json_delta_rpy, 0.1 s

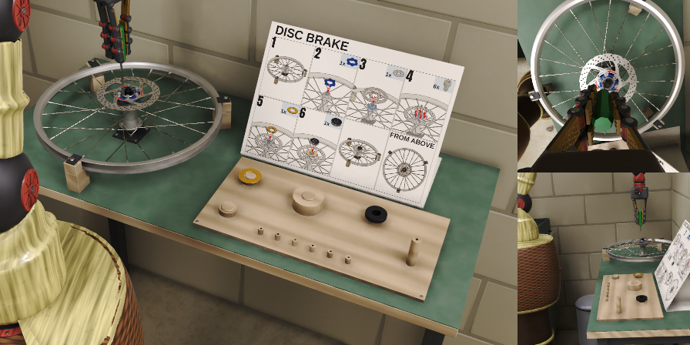R 676 -3 217, 0 0 -100, 88 -48 0, 21. Base. Camera -619 -385 969, 78 4 -63, 9 -99 4

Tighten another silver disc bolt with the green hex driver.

{"arm": {"position": {"x": -1.3, "y": 2.0, "z": 0.0}, "rotation": {"roll": 0.0, "pitch": -0.2, "yaw": 11.9}, "grip": 0.09}}
